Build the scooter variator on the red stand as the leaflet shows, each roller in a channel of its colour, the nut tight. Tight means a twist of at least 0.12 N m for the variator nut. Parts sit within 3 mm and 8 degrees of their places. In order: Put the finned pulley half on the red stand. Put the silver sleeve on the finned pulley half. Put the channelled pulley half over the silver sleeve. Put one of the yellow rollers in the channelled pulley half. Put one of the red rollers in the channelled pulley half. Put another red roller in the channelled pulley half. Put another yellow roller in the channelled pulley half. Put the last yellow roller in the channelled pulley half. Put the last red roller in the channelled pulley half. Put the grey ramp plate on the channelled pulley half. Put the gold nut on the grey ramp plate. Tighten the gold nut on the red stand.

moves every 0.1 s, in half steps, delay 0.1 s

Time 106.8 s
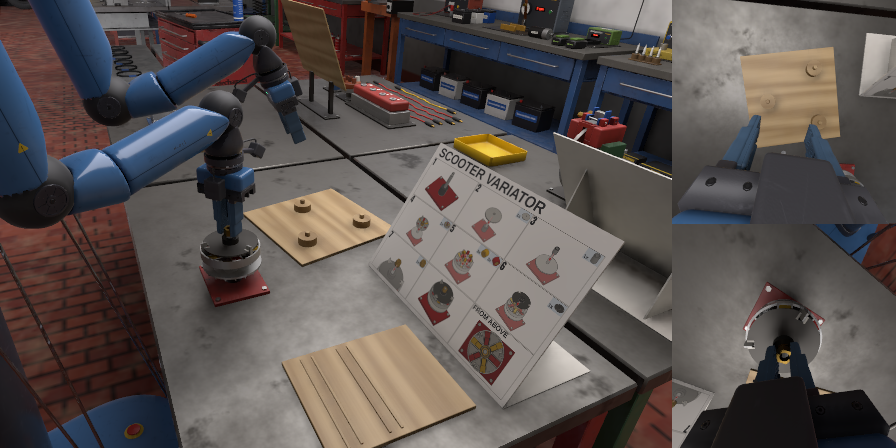C530 R455625458500600500407500537019e409574394 L483598524532594512533500406060e394572493

hold
hold
R500502500500498500512
R501502498500496500500
R501504498500494500500
R501504498498488499500
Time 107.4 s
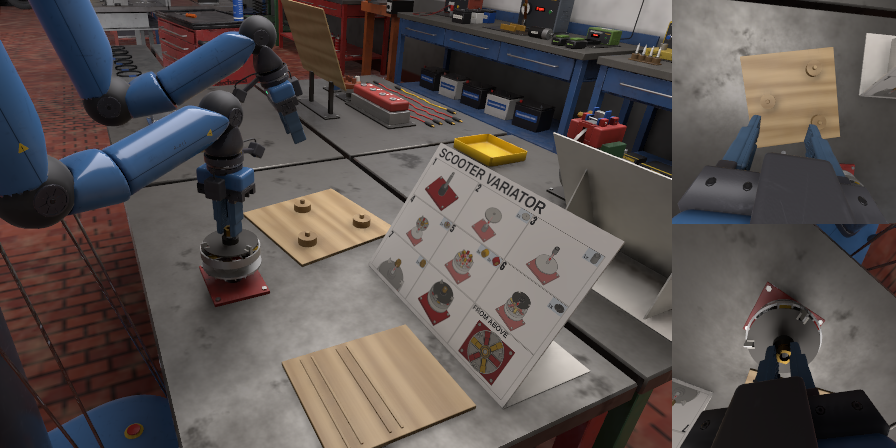C530 R455625458500600500407500536019e409573394 L483598524532594512533500406060e394572493

R500502500500454500500
R500498500500416500500
R500498500500400500500
R498500499500396500500
R500500500500396500500
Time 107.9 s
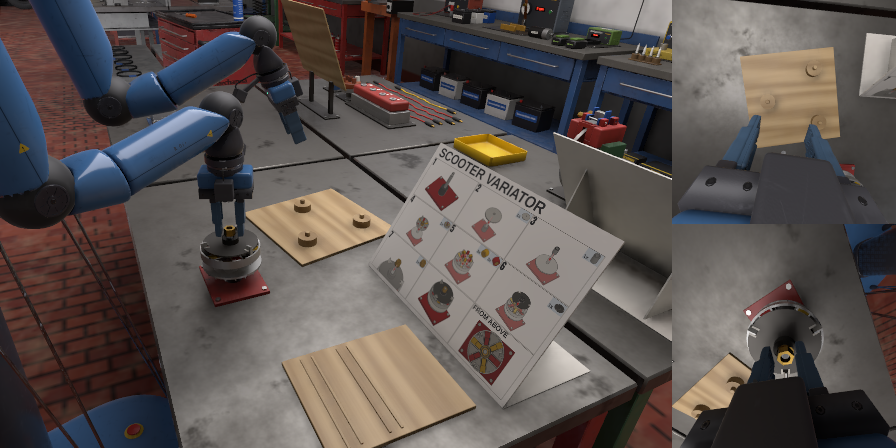C530 R455625458500600500404500471031e409574393 L483598524532594512533500406060e394572493

R500500500500396500500
R500500500500398500500
R500500500500398500500
R500498500500396500500
R500498500499396502500
